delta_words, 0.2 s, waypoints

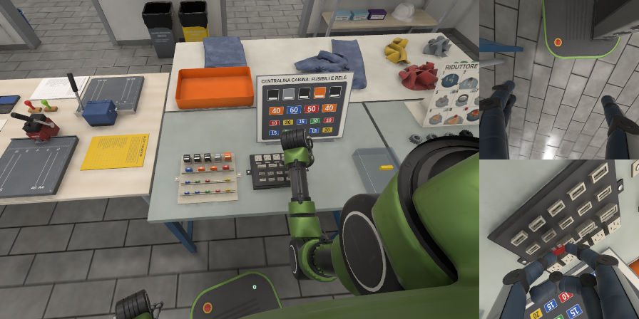R 212 778 497, -11 92 37, -87 -27 40, 0, tips 0 -12 147, 12 17 148, -12 -21 97. L -272 935 -69, -4 100 3, 24 4 -97, 126, tips 0 75 145, 12 -74 147, -12 -74 147. Base. Head -21 56. Camera 1655, 0 83 56, 100 0 0

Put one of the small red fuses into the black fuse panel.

R left 16 tipnear 2 ccw 11 tipleft 4t500507497i500489496m500500500 L right 0 E500500
